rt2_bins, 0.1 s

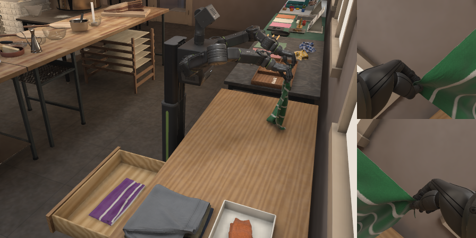R 612 -119 1186, 47 3 -88, 88 8 47, 0, tips 14 35 106, 19 43 106, 4 40 104, -11 38 102, -23 40 92. L 611 116 1186, 46 -4 -88, -88 7 -47, 0, tips 13 -31 103, 18 -39 105, 4 -35 104, -10 -39 103, -24 -40 91. Base. Camera 691 -1809 1836, -34 80 -49, 92 40 1

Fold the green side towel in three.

0 128 128 136 128 128 128 253 128 128 128 128 128 128 128 128 128 128 128 128 128 128 128 129 129 136 128 128 128 255 128 128 128 128 128 128 128 128 128 128 128 128 128 128 128 128 128 128
